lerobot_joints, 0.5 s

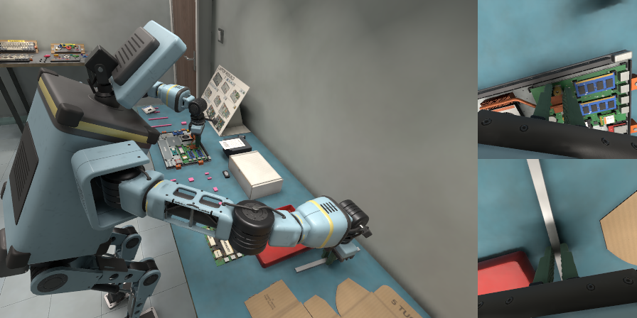R joints 116 62 -95 45 95 -82 2, 538 -647 17, 0 0 -100, -33 -94 0, 12. L joints 123 32 -100 94 91 -81 17, 542 153 36, 0 0 -100, -69 -72 0, 19. Torso joints 356. Base. Camera -27 -762 713, 56 59 -58, 76 -64 9
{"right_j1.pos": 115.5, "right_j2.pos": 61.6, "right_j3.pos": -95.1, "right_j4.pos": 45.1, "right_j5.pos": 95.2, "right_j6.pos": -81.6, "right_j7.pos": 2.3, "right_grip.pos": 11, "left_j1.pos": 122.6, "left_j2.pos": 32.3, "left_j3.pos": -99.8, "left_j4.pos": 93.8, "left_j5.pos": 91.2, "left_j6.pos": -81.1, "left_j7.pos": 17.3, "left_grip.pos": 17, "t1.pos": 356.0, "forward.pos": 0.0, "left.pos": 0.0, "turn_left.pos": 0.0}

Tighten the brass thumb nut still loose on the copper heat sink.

{"right_j1.pos": 115.4, "right_j2.pos": 61.6, "right_j3.pos": -95.2, "right_j4.pos": 44.9, "right_j5.pos": 95.3, "right_j6.pos": -81.6, "right_j7.pos": 2.3, "right_grip.pos": 0, "left_j1.pos": 122.6, "left_j2.pos": 32.3, "left_j3.pos": -100.0, "left_j4.pos": 93.9, "left_j5.pos": 91.2, "left_j6.pos": -80.9, "left_j7.pos": 82.9, "left_grip.pos": 17, "t1.pos": 356.6, "forward.pos": 0.0, "left.pos": 0.2, "turn_left.pos": 0.0}
